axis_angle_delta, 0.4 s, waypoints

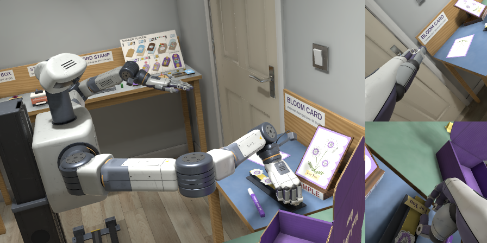R 652 -352 23, 0 -2 -100, 13 -99 2, 7, tips 17 28 107, 18 58 109, 6 43 74, -10 40 66, -22 39 60. L 477 301 194, 31 -14 -94, -85 40 -34, 29, tips 55 -104 74, 27 -143 97, 4 -153 102, -17 -145 97, -40 -123 85. Base. Camera 129 -1267 757, 22 90 -38, 95 -29 -13

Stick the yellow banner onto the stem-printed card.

right position: 0.0 0.0 0.5; rotation: 0.37 0.61 0.70 0.1; gripper: 0.0; thumb: 0.1 0.6 -0.2; index: 0.0 -0.4 -0.2; middle: 0.0 0.0 -0.3; ring: 0.0 0.0 -0.3; little: 0.1 0.0 -0.3
left position: 0.0 0.0 0.0; thumb: 0.0 0.0 0.0; index: 0.0 0.0 0.1; middle: 0.0 0.0 0.0; ring: -0.1 0.0 0.0; little: 0.0 0.0 0.0
base: 0.0 0.0 0.0
